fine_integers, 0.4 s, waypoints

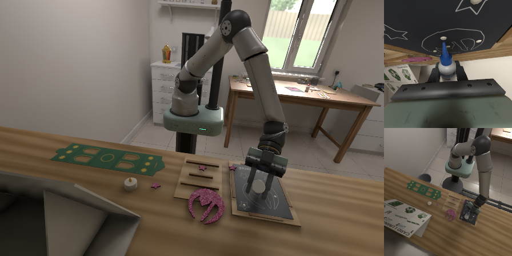R 563 303 44, 80 -29 -53, 34 94 0, 33. Base. Camera 951 149 422, -88 -10 -46, -15 99 7
56324,30284,4414,3678,21012,-2019,3310,0,0,0

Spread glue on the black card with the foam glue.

53163,26663,4625,3542,21044,-2095,2905,1,61,0
